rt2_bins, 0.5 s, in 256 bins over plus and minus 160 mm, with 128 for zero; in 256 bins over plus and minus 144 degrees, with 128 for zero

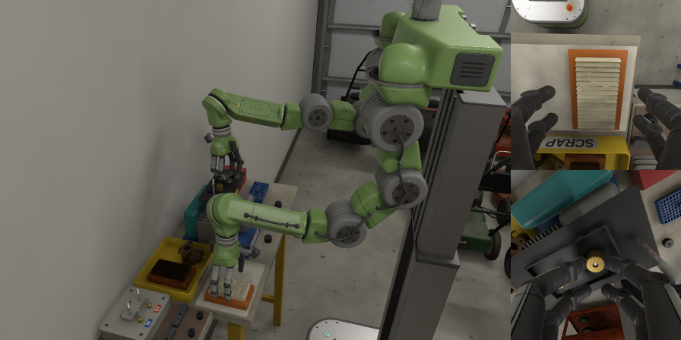R 536 -13 1076, -14 7 -99, -46 -89 0, 17, tips 19 -16 147, 18 17 147, -18 14 147, -18 -13 147. L 439 287 924, 0 0 -100, 1 100 0, 95, tips 19 56 147, 18 -55 147, -18 -55 147, -18 55 147. Base. Camera 156 1040 1771, 23 -83 -51, -96 -27 0

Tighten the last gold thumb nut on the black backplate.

0 137 135 128 128 128 86 255 128 137 124 128 115 122 128 116 122 128 140 122 128 128 128 128 128 128 63 128 128 128 128 128 128 128 128 128 128 128 128 128 128 128
